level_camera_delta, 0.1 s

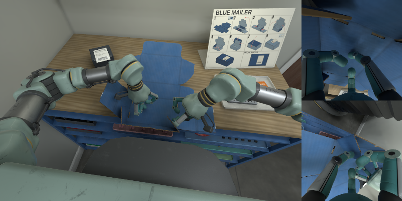R 96 499 255, -53 84 -5, -84 -52 16, 10, tips 0 0 147, 17 9 108, -17 10 108. L -31 554 349, 17 98 -2, -65 13 75, 12, tips 0 -3 145, 16 -10 108, -17 -10 108. Base. Head 7 55. Camera 1430, 0 82 57, 100 0 0

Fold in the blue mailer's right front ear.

R481506486498500494501t500502499i500500500m500500500 L500505498500500500503t500510506i500500500m500500500 B500500500 E501499
